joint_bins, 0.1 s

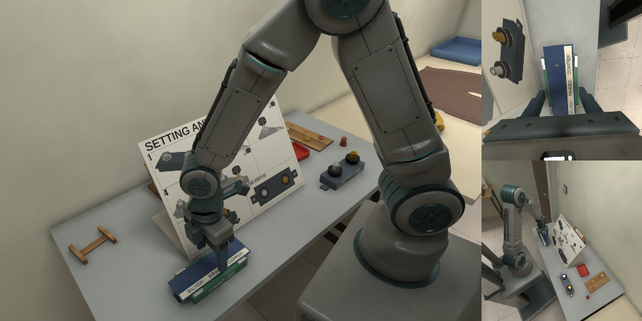R joints -32 24 2 128 -2 28 -42, 378 218 66, 0 0 -100, -98 20 0, 67. Torso joints 549. Base. Camera 38 530 647, 51 -63 -59, -79 -61 -2

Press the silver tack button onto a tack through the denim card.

134 117 128 134 129 133 123 65 128 128 128 128
